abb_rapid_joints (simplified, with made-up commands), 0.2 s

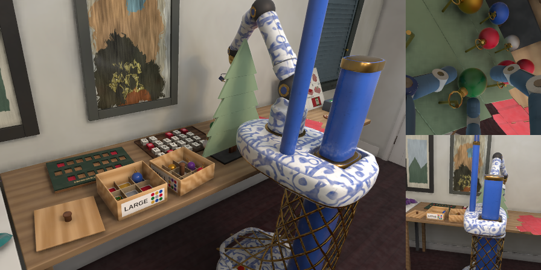R joints 4 34 -16 102 9 79 36, 381 -83 263, -52 19 -83, 37 -83 -42, 46, tips 0 -31 146, 27 16 146, -27 15 147. Torso joints 595. Base. Camera -538 944 707, 69 -59 -43, -63 -78 6
MoveAbsJ [4.0,34.3,-16.0,101.8,9.4,79.1,36.1], v10, fine, tool0;
g_MoveTo 46.1;
Set_thumb [0.0,-31.0,146.2];
Set_index [27.3,15.6,146.4];
Set_middle [-26.6,15.4,146.7];
Set_torso [595.3];
Set_base [0.0,0.0,0.0];

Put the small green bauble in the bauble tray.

MoveAbsJ [4.0,34.5,-15.9,102.0,9.5,78.7,36.1], v20, fine, tool0;
g_MoveTo 39.1;
Set_thumb [0.0,-27.0,146.2];
Set_index [23.3,13.6,146.4];
Set_middle [-22.6,12.4,146.7];
Set_base [0.0,0.1,0.0];
